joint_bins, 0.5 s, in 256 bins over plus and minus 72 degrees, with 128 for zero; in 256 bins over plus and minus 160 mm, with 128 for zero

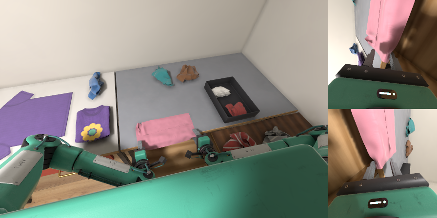R joints 29 58 -96 122 -40 -71 18, 415 -250 810, 87 1 -49, 49 1 87, 44. L joints 52 18 -123 113 -16 -103 30, 410 42 809, 87 2 -50, -50 -2 -87, 44. Torso joints 726. Base. Head -12 54. Camera 126 -17 1508, 57 -12 -81, -21 -98 0

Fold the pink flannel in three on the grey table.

127 129 127 130 126 126 128 62 124 130 131 130 124 127 124 63 129 128 128 128 128 128
